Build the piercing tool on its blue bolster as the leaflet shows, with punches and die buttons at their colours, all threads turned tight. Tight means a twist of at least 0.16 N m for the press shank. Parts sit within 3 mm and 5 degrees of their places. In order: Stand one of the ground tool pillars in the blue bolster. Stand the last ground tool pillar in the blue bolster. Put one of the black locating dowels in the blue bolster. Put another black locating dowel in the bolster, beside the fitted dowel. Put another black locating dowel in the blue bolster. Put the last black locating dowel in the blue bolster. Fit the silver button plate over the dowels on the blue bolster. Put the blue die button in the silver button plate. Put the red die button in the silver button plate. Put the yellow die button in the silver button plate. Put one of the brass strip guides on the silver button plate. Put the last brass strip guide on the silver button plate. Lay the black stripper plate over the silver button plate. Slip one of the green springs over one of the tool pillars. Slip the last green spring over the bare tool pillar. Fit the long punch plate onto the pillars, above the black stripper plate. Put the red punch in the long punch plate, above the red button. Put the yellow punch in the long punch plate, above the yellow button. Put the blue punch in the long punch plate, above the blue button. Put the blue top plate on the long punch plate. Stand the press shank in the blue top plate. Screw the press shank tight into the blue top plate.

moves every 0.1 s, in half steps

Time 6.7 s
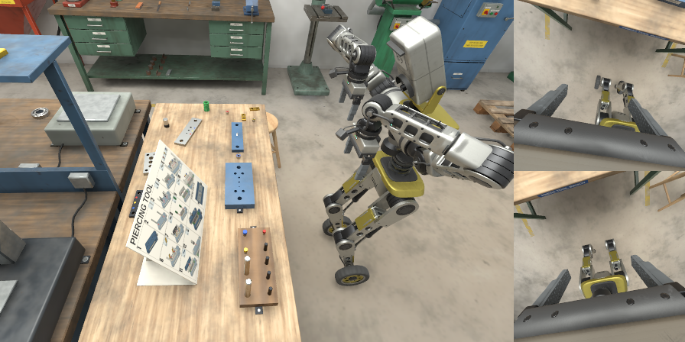C546 R596648481500600500493500600110e593607552 L587653410500600500493500600110e641602363

hold
hold
L500498494500498500500
L497496486500496503500
L492494476502492504500e515504492
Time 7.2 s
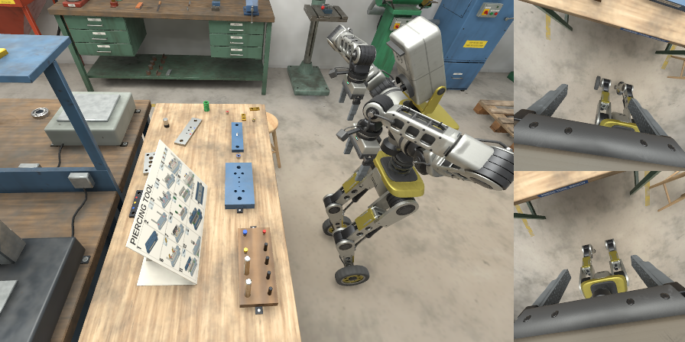C546 R595648481500600500493500600110e593607552 L587652408499600500491500600110e642603362

L492492468503490506500e522504491
L490490458502488507500e528508487
L491488448503486508500e533514484
L493488439505484510500e537518483
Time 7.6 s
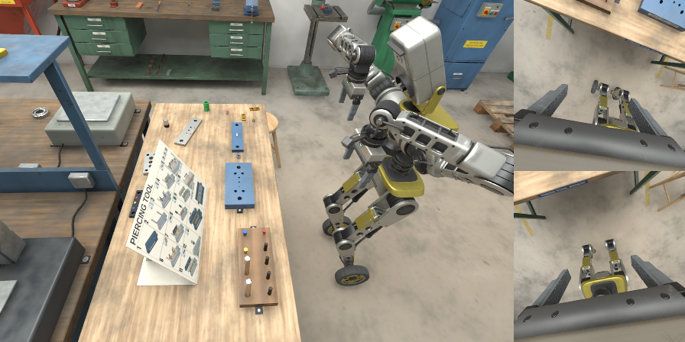C546 R595648481500600500493500600110e593607552 L585650399493600503482496598110e648605359

L494490432505482510500e539520481
L495494425506480508500e540526480
L497496421507478510500e540532477
L499502418510478509500e540538477
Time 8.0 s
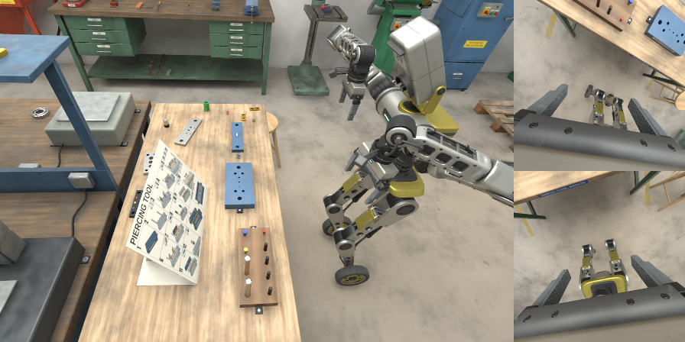C546 R595648481500600500493500600110e593607552 L584649382485599507468489594110e656611355

L503510416510480509500e537542477
L505518415510480507500e534550477
L505526418512482505500e529554478
L505536423513484504500e523560478
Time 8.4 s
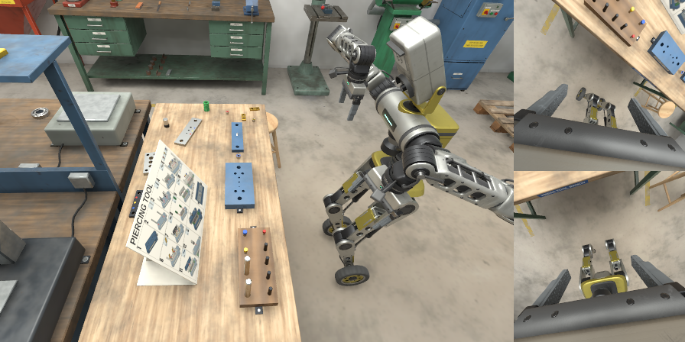C546 R595648481500600500493500600110e593607552 L585653365479597514456478587110e664621350

L503546432513486504500e516560479
L499554439513490501500e506564481
L494560451511494500500e498562485
L487566461511496500500e488562486
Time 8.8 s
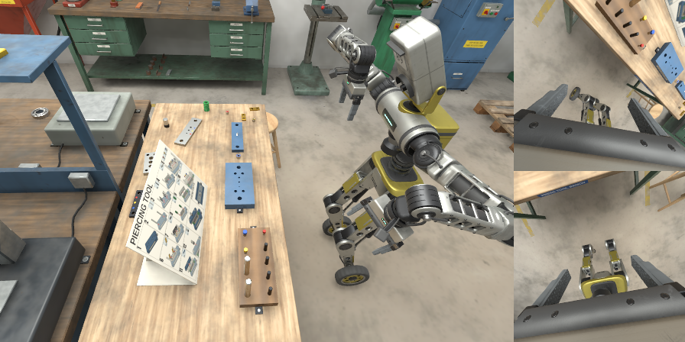C546 R595648481500600500494500600110e593607552 L584665353477595522451469581110e665635346

L482568472510500498500e478558488
L477568484508504494500e468552490
L471566493505506494500e461546492
L466560499503510494500e455544496
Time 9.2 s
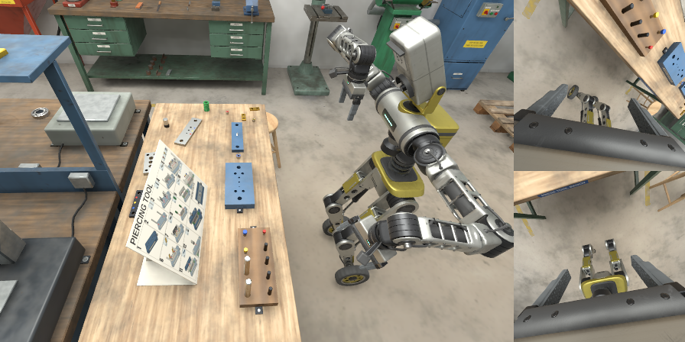C546 R595648481500600500493500600110e593607552 L579680350481594528452466581110e659646344

Re501498501 L462554506498512493500e449536499
L461546510495512493500e448526501
L455540513493516493500e442518504
L457534515491516492500e444508505
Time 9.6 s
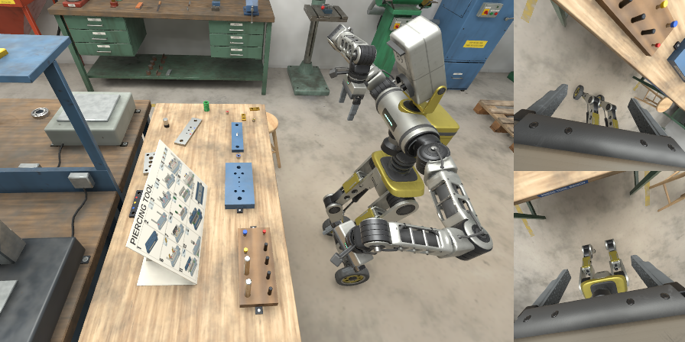C546 R595648481500600500493500600110e593606552 L570689352489596527460471587110e648652344

L462524512487514493500e451500506
Re500504500 L465516509486514495500e454494509
L466508504486514495500e455490508
L469502501484512496500e459486509
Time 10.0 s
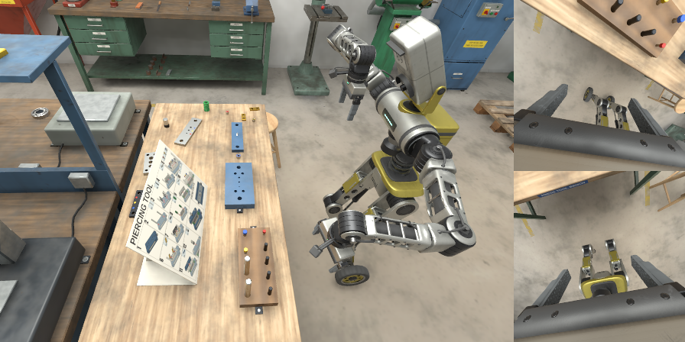C546 R595648481500600500494500600110e593607552 L563692353495598518468482593110e637651346

Re500500500 L472498501484510496500e464484510
L477496498484510496500e468482511
L480492495484508496500e474480511
L483492495486506498500e479484508
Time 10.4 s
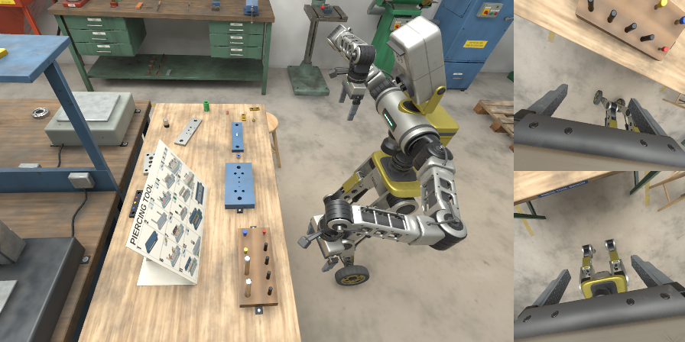C546 R595648481500600500494500600110e593607552 L558691353499600506473494596110e630648348

L486492495489506498500e485486508
L488492495491504498500e485486508
L493494496493502499500
L496496499
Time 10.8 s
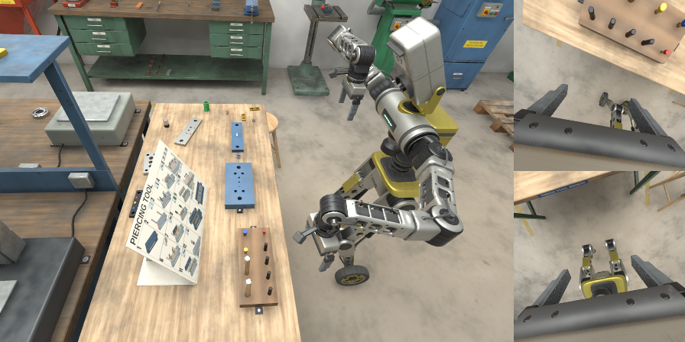C546 R595648481500600500494500600110e593607552 L556689352500600500476500597110e627645350

hold
hold
L500500500
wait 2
B506500500
B519500501
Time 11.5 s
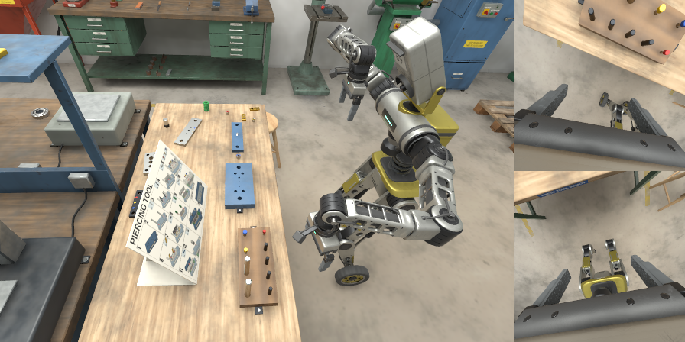C546 R595648481500600500493500600110e592607552 L555689352500600500476500597110e626645350

B534500501
B546500501
B555500502
B560500502
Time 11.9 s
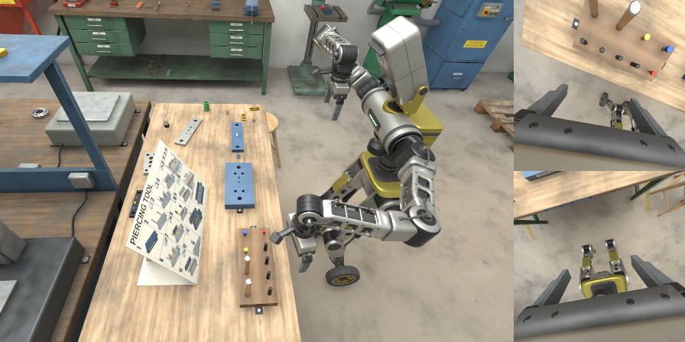C546 R577648480500600500493500600110e574607550 L538689350500600500476500597110e609645348

B562500502
B560500502
B554500502
B544500502
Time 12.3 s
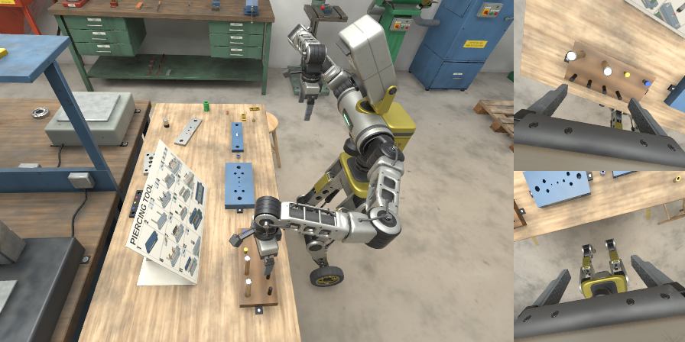C546 R551648477500600500492500600110e548607548 L513689348500600500475500597110e584645346

B532500501
B518500501
hold
hold
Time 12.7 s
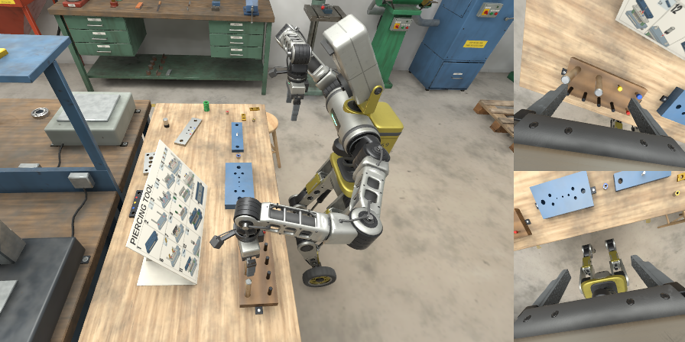C546 R542648476500600500492500600110e539607547 L504689347500600500475500597110e575645345

hold
hold
hold
hold
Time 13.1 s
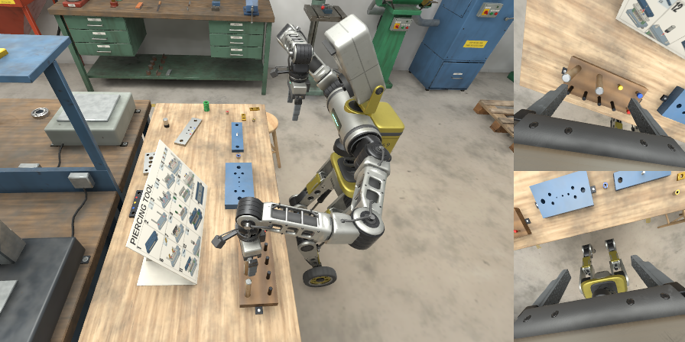C546 R543648476500600500492500600110e539607547 L505689347500600500475500597110e576645345

hold
L501512501500500500460
L503524503500500500460
L503534500500500500460
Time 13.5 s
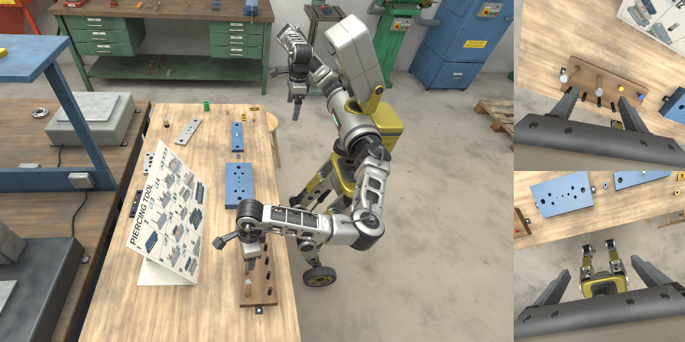C546 R543648476500600500492500600110e539607547 L505692347500600500475500597059e576646345

L501536499500500500466
L501538501
L500536500
L500536500
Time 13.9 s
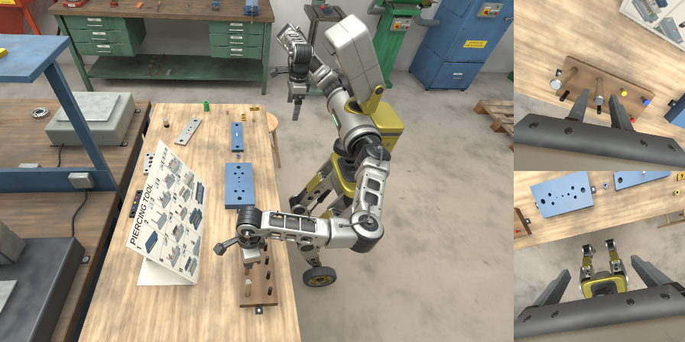C546 R543648476500600500492500600110e539607547 L505700347500600500475500597036e577648345

L500534500
L500532500
L500526500
L500516500
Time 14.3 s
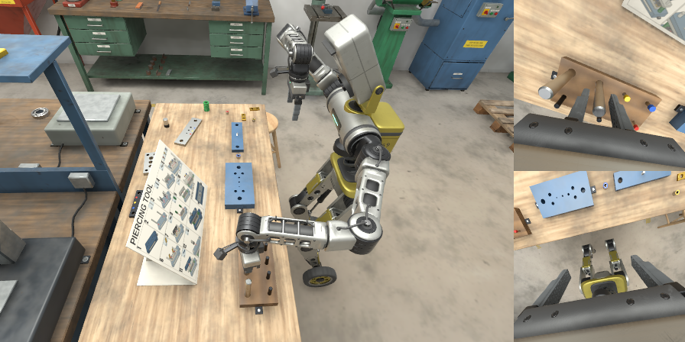C546 R543648476500600500492500600110e539607547 L505706347500600500475500597036e577650345

hold
hold
L500500500500500500464
hold
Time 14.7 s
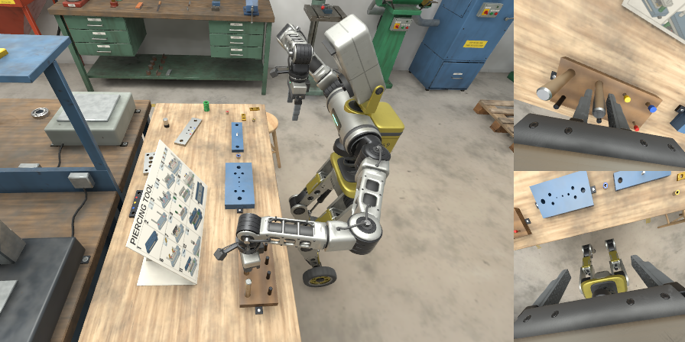C546 R543648476500600500492500600110e539607547 L505707347500600500475500597017e577650345

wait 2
L500498500
L500486500
L500472500
L500456503
